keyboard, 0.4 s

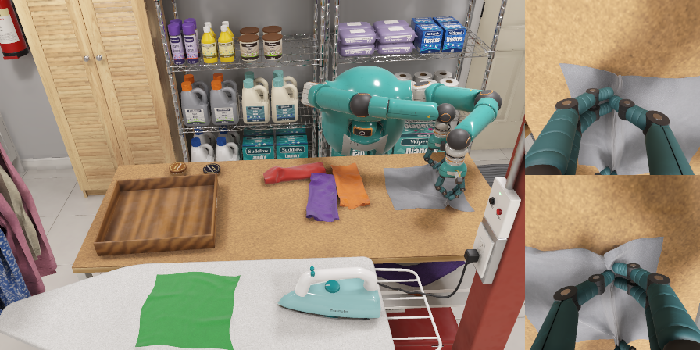R 625 1057 1487, 3 100 1, 99 -3 -11, 0, tips 0 -6 142, 12 8 145, -12 9 145. L 613 1059 1307, 4 100 0, -99 4 10, 0, tips 0 4 141, 12 -7 144, -12 -6 144. Base. Camera 1102, -3 58 81, 100 5 0

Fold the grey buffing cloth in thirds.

R> a22 r32 w2 k1 l2 L> a21 r31 w2 l2
